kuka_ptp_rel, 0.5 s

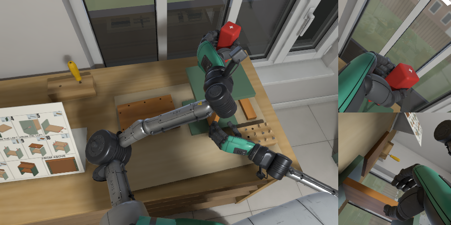R joints 43 51 -64 127 16 -18 -43, 464 23 144, 93 31 -20, -32 95 -1, 45, tips 15 17 125, 21 77 126, 4 76 125, -12 77 122, -28 79 109. L joints 79 32 -52 118 12 -90 138, 579 67 431, 81 -55 -23, -57 -82 -4, 35, tips 20 -21 125, 22 -71 126, 5 -71 125, -12 -70 122, -26 -66 109. Torso joints 279. Base. Camera 77 178 880, 50 4 -87, 10 -100 1

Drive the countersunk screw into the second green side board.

R: GRIP(45.1)
L: PTP_REL {A1 -0.09, A2 0.00, A3 -0.04, A4 0.08, A5 -0.10, A6 -0.01, A7 0.05}
L: GRIP(20.5)
